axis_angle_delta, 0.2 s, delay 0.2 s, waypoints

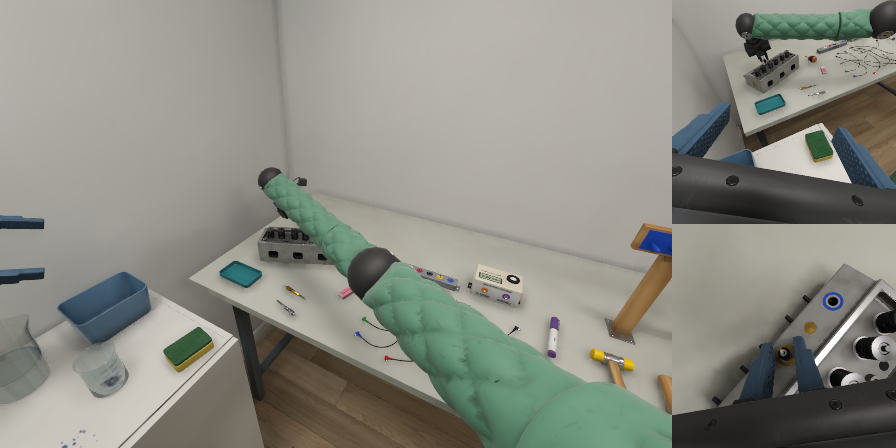R 1088 -95 88, 15 -45 -88, -80 -58 16, 21. L 687 417 328, 45 -81 -39, -88 -33 -33, 110. Camera 153 -12 636, 84 -18 -51, -21 -98 1

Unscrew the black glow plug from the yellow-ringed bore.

right position: 0.0 0.0 0.0; rotation: 0.06 -0.16 0.98 0.1; gripper: 0.0
left position: 0.0 0.0 0.0; rotation: 0.66 -0.75 -0.03 0.1
